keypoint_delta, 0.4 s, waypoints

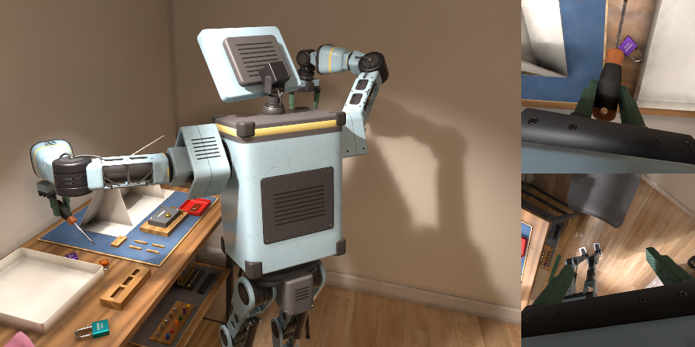R 201 469 1791, 0 100 0, 90 0 44, 110. L -653 714 1267, 1 100 2, -43 2 -90, 33. Base. Camera 1728, 1 40 92, 100 -3 0

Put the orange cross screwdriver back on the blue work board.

R502500500499500500499501500 L498509523511500528483501470 B500500500
